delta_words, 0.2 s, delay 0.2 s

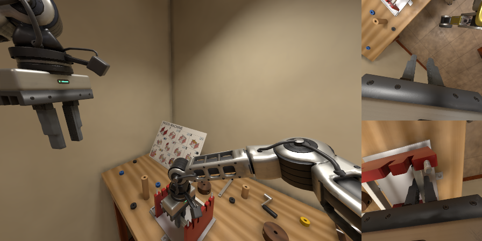R -4 455 319, -1 100 1, -70 0 -71, 11. L -224 97 220, 0 100 1, -15 1 -99, 24. Base. Head -2 15. Camera 1365, 0 26 96, 100 0 0

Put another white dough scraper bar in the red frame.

R down 11 tipnear 1 tipright 1 close 11 L away 1 B500500500
